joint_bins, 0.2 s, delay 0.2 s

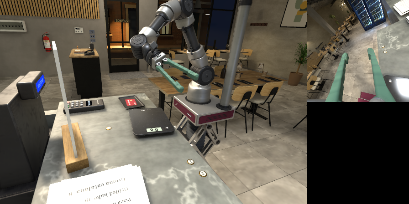R joints 3 23 28 106 61 74 82, 377 371 219, -43 82 -37, 88 28 -39, 65. Torso joints 319. Camera 704 873 400, -34 -85 -41, -93 36 3

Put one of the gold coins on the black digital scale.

105 126 123 124 113 98 155 123 128
